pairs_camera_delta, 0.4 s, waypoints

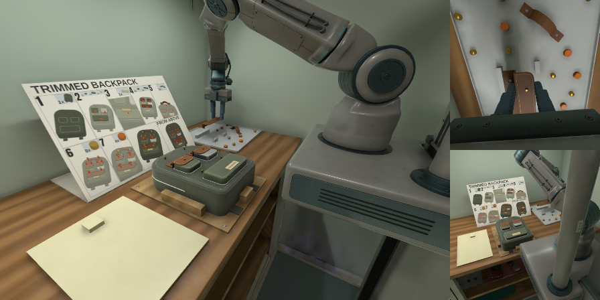R -33 -150 909, -3 91 41, 89 22 -41, 32. Base. Camera 324, 3 -92 -40

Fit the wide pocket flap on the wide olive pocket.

position x=+68 y=+12 z=-74 rotation rx=-0.3 ry=+0.7 rz=-0.4 grip=-10
